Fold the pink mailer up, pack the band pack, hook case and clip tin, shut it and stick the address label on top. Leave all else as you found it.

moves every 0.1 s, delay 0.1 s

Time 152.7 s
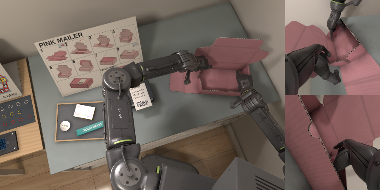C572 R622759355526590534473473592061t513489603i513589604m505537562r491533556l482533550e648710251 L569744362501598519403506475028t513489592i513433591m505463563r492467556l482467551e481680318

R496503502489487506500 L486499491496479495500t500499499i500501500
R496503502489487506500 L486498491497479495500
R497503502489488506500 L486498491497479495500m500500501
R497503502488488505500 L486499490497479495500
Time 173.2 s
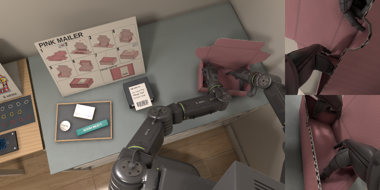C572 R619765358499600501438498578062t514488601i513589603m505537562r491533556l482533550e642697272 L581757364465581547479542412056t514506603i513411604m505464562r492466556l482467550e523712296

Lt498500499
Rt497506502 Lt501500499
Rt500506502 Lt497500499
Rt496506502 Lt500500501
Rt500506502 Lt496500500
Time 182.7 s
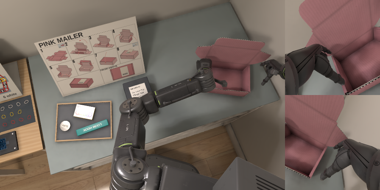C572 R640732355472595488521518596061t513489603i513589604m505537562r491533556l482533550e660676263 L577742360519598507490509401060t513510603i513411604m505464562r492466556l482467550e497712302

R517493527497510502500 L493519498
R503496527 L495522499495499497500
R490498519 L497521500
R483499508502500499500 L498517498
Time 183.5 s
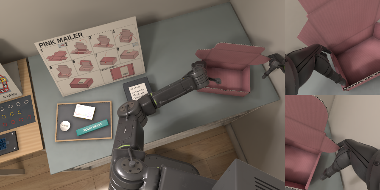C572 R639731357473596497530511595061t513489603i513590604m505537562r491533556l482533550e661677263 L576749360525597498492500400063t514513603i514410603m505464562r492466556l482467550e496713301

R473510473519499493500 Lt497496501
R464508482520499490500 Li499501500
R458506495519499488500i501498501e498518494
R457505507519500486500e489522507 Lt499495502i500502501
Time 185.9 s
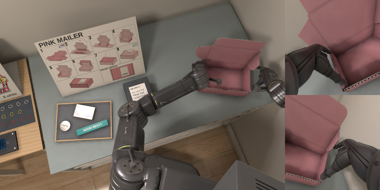C572 R629734350483597520529486595061t513489603i513589604m505537562r491533556l482533550e665681253 L576749360525597499493501400063t513513602i513411604m505464562r492466556l482467550e497714301

hold
Lt493483503
hold
Lt492482504
hold
Lt492481504
Lt492481504
Lt492481504
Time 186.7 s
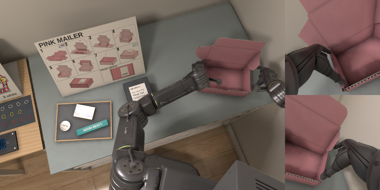C572 R629734349483597520529486595061t513489603i513589604m505537562r491533556l482533550e665681253 L576749360525597499493501400062t513512603i512411603m505464562r492466556l482467550e497714300

Lt492481504
hold
Lt492481504
Li501514503
Lt492480503
hold
L498512499
Lt492480503
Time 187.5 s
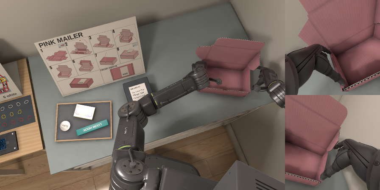C572 R629734350483597520529486595061t513489603i513589604m505537562r491533556l482533550e665681253 L576749360525597499493500400061t513512603i513411603m505464562r492466556l482467550e497714301

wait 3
Li501514504
hold
hold
R503496492 L498503499t491480503
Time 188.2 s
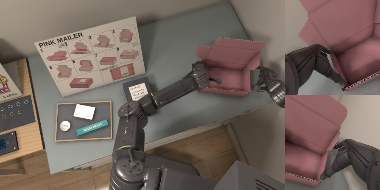C572 R629734349483597520529486595061t513489603i513589604m505537562r491533556l482533550e665681253 L576749360525597498493500400061t513511603i513411604m505464562r492466556l482467550e497714301

R506492481 L499496499501501502500i501513503
R508487465 L502493499502501506500
R505484452 L506494499502502512500e516488510
R496485443 L510496498503502516500t499493501i500497500e522482514
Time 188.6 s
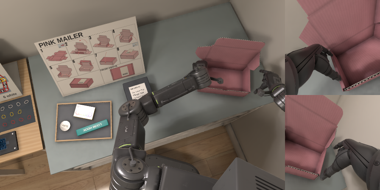C572 R632731340483597520530485594061t513489603i513589604m505537562r491533556l482533550e670679244 L577747360519598498492500400039t505496606i514424607m505464562r492466556l482467550e499712302

R487488441 L511499498503501518500t502500500i499489498e526478516
R483492449 L510505498503501517500t506512499i499488497e527478514
R483494459 L508510499502501516500t507516498e526480510
R487496472 L505515499501501511500t506514497e519486507
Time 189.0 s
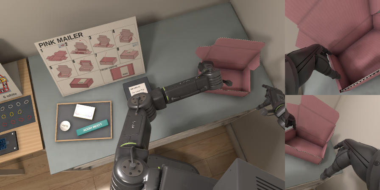C572 R628727322483596521530485594061t513489603i513589604m505537562r491533556l482533550e674675232 L580749359498600501491501400051t509502605i513413604m505464562r492466556l482467550e507705307

R490498481 L500517498t503508498e510493503
R494499489 L493513496e496497503
L486506494e486496505
L480501493e479497506
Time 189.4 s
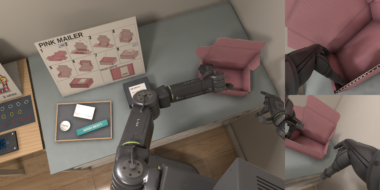C572 R626727318483596520530485594061t513489603i513589604m505537562r491533556l482533550e674674229 L579753359493600501490501400060t512510603i513411604m505464562r492466556l482467550e507703308

L474500492
L465500491500500500500
L455500489e455497502
L449500488e449492502
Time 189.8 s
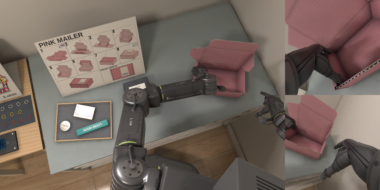C572 R626727317483597520529486595061t513489603i513589604m505537562r491533556l482533550e674674229 L568753356493600502490501400060t513510603i513411604m505464562r492466556l482467550e495703309

L447499488e448486503
L446500488e449484501
L448500488499499500500e451485497
L454500489e458489494
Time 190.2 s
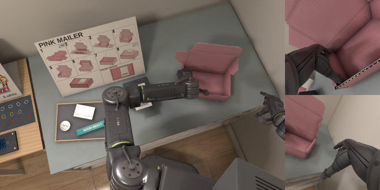C572 R626727317483597520529486595061t513489603i513589604m505537562r491533556l482533550e674674229 L550753351493600502490502400060t513510603i513411604m505464562r492466556l482467550e477698309

L463500491e467492492
L474500494
L482500496
hold
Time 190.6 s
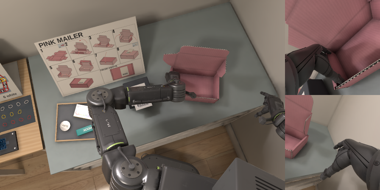C572 R626727317483597520529486595061t513489603i513589604m505537562r491533556l482533550e674674229 L540753349493600502491501400060t513510603i513411604m505464562r492466556l482467550e467696306

hold
L498499499
hold
hold
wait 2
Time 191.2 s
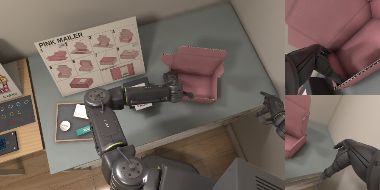C572 R626727317483597520529486595061t513489603i513589604m505537562r491533556l482533550e674674229 L539753348493600501491501400060t513510603i513411604m505464562r492466556l482467550e466696306

L499499499
L498498498
hold
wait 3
R504499498500500499500 L500489500
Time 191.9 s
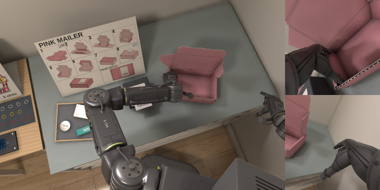C572 R626727317483597520529486595061t513489603i513589604m505537562r491533556l482533550e674674229 L538753348493600501491501400060t513510603i513411604m505464562r492466556l482467550e466696306

R509498497500499498500 L499477500e497488506
R516498496500498496500 L487464496e485471508
R521497495500498495500 L472460491500501500500e471456505
R524497494499498494500 L455464490500503498500e453449493
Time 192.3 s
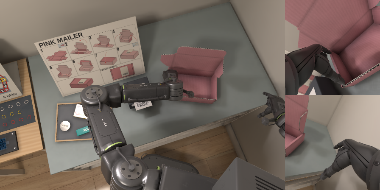C572 R631726317486597519527485595061t513489603i513589604m505537562r491533556l482533550e675672226 L535743347493600502491501400060t513510603i513411604m505464562r492466556l482467550e461688308

R525497493499498494500 L444472492499506495500e442454476
R525497493499498494500 L438484499497510491500e436466459
R525497493499498494500 L435492506497514488500
R526497494499498494500 L436498512497517486500
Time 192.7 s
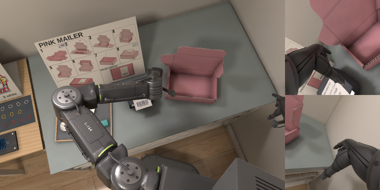C572 R640725315493598518524484596061t513489603i513589604m505537562r491533556l482533550e676669221 L516736346502600500480501402060t513510603i513411604m505464562r492466556l482467550e441675296

R526497494499498494500 L437501515498517486500
R526497494500498494500 L440502516498517486500
R524498494500498494500 L443502517498516486500
R522498494500498494500 L449501516499514487500
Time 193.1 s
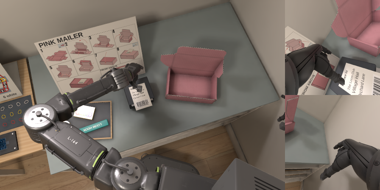C572 R649725313499598518520483596061t513489603i513589604m505537562r491533556l482533550e676667216 L496737351518598494460502408060t513510603i513411604m505464562r492466556l482467550e430668282

R519498495499498495500 L456500515500511488500
R513498496 L470499510500507492500
hold
hold
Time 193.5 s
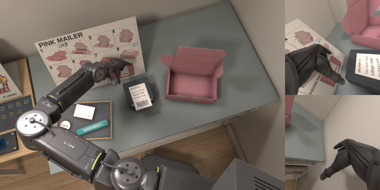C572 R654724312503599517517483597061t513489603i513589604m505537562r491533556l482533550e676665214 L484737355528596492452506413060t513510603i513411604m505464562r492466556l482467550e428667279

hold
L500500499
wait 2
L500499499
B496497508
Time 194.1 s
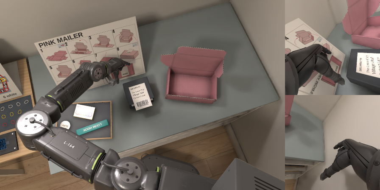C572 R654724312503599517518483597061t513489603i513589604m505537562r491533556l482533550e676665214 L484737355528596492452506413060t513510603i513411604m505464562r492466556l482467550e428667279

B488492524
B479486542
B472481555
B469478561
